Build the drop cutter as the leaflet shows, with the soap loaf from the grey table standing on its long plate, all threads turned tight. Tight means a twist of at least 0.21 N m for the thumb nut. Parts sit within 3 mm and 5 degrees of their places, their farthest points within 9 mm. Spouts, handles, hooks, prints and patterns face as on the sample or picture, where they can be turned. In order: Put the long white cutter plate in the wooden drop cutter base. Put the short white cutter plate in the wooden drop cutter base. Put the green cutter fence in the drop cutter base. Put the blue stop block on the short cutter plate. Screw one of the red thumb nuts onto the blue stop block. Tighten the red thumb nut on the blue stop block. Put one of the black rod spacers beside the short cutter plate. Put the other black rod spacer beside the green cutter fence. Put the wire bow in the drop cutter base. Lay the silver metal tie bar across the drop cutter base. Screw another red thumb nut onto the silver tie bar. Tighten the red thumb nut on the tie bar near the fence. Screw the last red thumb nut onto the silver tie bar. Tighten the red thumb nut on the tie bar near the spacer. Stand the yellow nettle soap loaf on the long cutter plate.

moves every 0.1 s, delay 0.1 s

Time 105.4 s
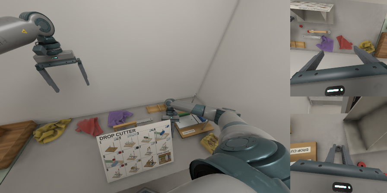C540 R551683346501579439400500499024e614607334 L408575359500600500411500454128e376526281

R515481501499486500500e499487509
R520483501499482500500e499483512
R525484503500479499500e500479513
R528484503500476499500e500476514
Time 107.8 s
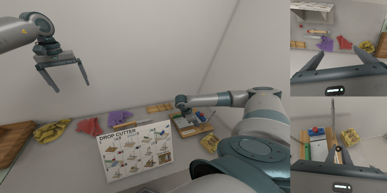C540 R598652355561579497495500400024e633571332 L407575359500600500411500454128e376526281

R513460496500481499500
R517451498500480500500
R526443503500479500500
R533440509500478500500
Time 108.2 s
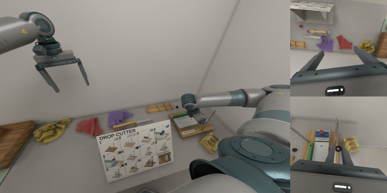C540 R602641354561579511518500402024e640564325 L407575359500600500411500454128e376526281

R540441515500479499500
R542446519500480499500
R538457519500483499500
R531471516500487500500
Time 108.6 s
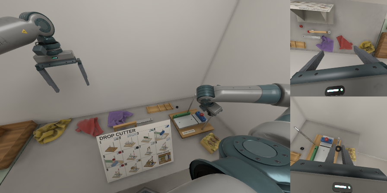C540 R615622360556579525542499409024e652548303 L407575359500600500411500454128e375526282

R520489511501492500500
R511503506501495500500
R504508502
hold
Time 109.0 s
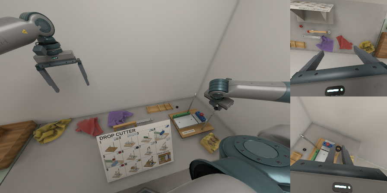C540 R622618364553579531550500413024e654544297 L407575359500600500411500454128e375526282

hold
R500500498
hold
hold
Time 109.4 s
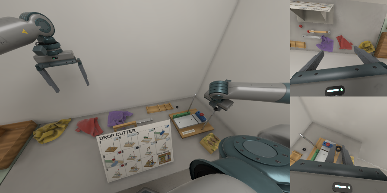C540 R622620364553579531550500414024e654544296 L407575359500600500411500454128e375526282

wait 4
R499500498
R499502498
R499504498
R500505498
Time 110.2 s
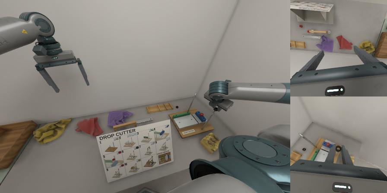C540 R622620364553579531550500414024e654544297 L407575359500600500411500454128e375526282

R500506498
R500506498
R499506499
R499506499
